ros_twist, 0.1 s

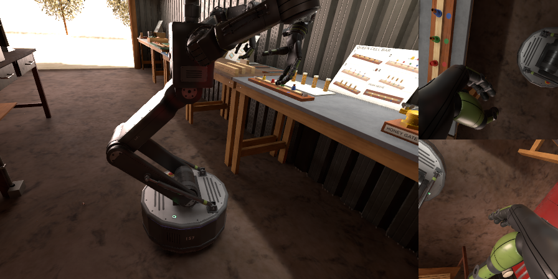R 288 -257 1012, -87 -17 -47, 50 -30 -81, 96, tips 15 -12 123, 21 106 124, 4 106 125, -13 107 122, -28 104 102. L 310 191 1012, -57 34 -75, -64 38 66, 18, tips 15 -30 124, 24 -63 125, 6 -63 125, -10 -41 66, -21 -39 60. Base. Camera -108 -1027 1132, 20 87 -45, 98 -20 5

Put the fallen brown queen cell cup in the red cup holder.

right_twist: {linear: {x: 0.000, y: 0.000, z: 0.000}, angular: {x: 0.00, y: 0.00, z: 0.00}}
right_gripper: {position: 0.096}
right_thumb: {thumb_x: 0.000, thumb_y: 0.000, thumb_z: 0.000}
right_index: {index_x: 0.000, index_y: 0.000, index_z: 0.000}
right_middle: {middle_x: 0.000, middle_y: 0.000, middle_z: 0.000}
right_ring: {ring_x: 0.000, ring_y: 0.000, ring_z: 0.000}
right_little: {little_x: 0.000, little_y: 0.000, little_z: 0.000}
left_twist: {linear: {x: -0.005, y: -0.005, z: 0.003}, angular: {x: 0.00, y: 0.00, z: 0.00}}
left_gripper: {position: 0.019}
left_thumb: {thumb_x: 0.000, thumb_y: 0.000, thumb_z: 0.000}
left_index: {index_x: 0.000, index_y: 0.000, index_z: 0.000}
left_middle: {middle_x: 0.000, middle_y: 0.000, middle_z: 0.000}
left_ring: {ring_x: 0.000, ring_y: 0.000, ring_z: 0.000}
left_little: {little_x: 0.000, little_y: 0.000, little_z: 0.000}
cmd_vel: {linear: {x: -0.285, y: -0.049}, angular: {z: 0.00}}
